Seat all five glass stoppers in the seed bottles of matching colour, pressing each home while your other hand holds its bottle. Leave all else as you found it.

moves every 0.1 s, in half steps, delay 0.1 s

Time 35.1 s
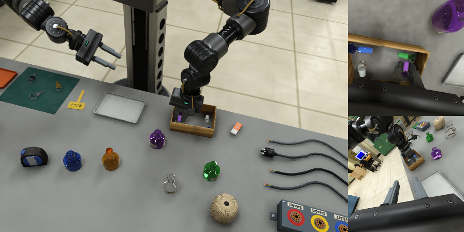C548 R464657446590541484466542416036e366639507 L521701422486599503403486520021e572609458

hold
L500500500500500500479
hold
hold
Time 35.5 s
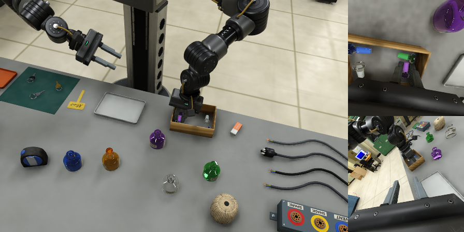C548 R464657446590541484466542416036e366639507 L521702422486599503403486520013e572610458

hold
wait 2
L502482499
L504462499
L507438500498496501500
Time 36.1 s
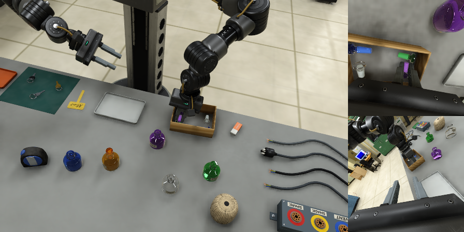C548 R464657446590541484466542416036e366639507 L521700422486599503403486520012e572609458

L507422500500490503500
L501430502502478506500
L491448504504468509500
L483464507504464509500
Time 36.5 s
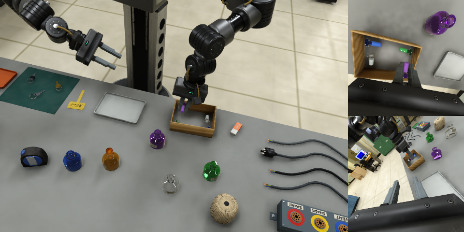C548 R464657446590541484466542416036e366639507 L523686422483599502402483511012e576605462

L478468511505464511500
L472474516505464511500e514492512
L467480516505464511500
L465484516507462513500
